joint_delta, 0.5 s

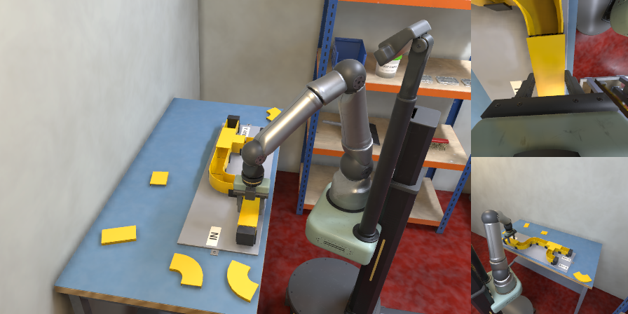R joints -57 13 -1 115 0 52 -55, 283 353 74, 1 0 -100, -94 -35 -1, 59. Torso joints 399. Base. Camera -139 1255 980, 39 -72 -58, -87 -49 3

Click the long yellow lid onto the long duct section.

R500499500501500499500513 B500500500
